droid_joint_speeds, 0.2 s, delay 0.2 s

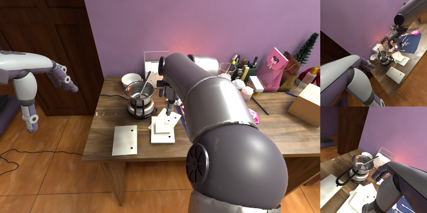R joints -17 52 63 -7 34 -4, 688 -45 169, -6 15 -99, 91 41 1, 77, tips 17 5 137, 27 98 138, 6 99 138, -11 31 88. L joints -33 1 119 -50 47 58, 435 161 348, 0 0 -100, -100 0 0, 106, tips 17 12 136, 28 -115 137, 6 -116 138, -18 -116 134. Camera 215 -134 634, 68 16 -71, 25 -97 2

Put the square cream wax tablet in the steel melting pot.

[0.04, 0.10, 0.10, 0.01, -0.20, -0.03, 0.26, 0.000, 0.000, 0.000, 0.000, 0.000, 0.000, 0.000, 0.000, 0.000, 0.000, 0.000, 0.000, 0.00, 0.00, 0.00, 0.00, 0.00, 0.00, 0.00, 0.000, 0.000, 0.000, 0.000, 0.000, 0.000, 0.000, 0.000, 0.000, 0.000, 0.000, 0.000]
